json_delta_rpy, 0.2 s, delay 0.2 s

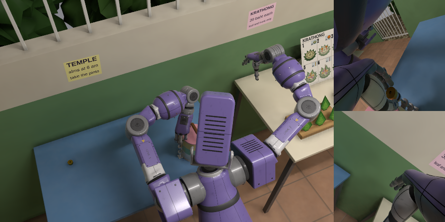R 544 -466 295, 0 0 -100, 100 0 0, 96, tips 15 -12 123, 21 106 124, 4 106 125, -13 107 122. L 390 -4 184, 0 0 -100, 79 -62 0, 31, tips 16 -24 124, 23 -70 125, 6 -70 125, -10 -40 62. Base. Camera -403 379 1502, 57 -23 -79, -40 -92 -2

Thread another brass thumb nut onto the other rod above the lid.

{"left": {"position": {"x": 0.2, "y": -0.2, "z": 2.6}, "grip": 0.35, "thumb": {"thumb_x": -0.8, "thumb_y": 1.9, "thumb_z": 0.0}, "index": {"index_x": 0.0, "index_y": -1.9, "index_z": 0.0}, "middle": {"middle_x": 0.0, "middle_y": -1.9, "middle_z": 0.0}}}
